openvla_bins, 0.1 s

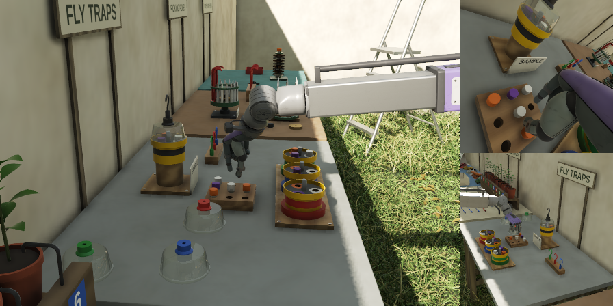R 11 45 1277, -1 95 30, -49 -27 83, 13, tips 15 25 122, 15 70 122, 6 36 87, -8 31 78, -17 32 68. Base. Camera 521, 0 -95 -30

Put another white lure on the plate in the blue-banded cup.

127 130 128 128 128 128 37 128 128 128 128 128 128 128 128 128 128 128 128 128 128 128 128 128 128
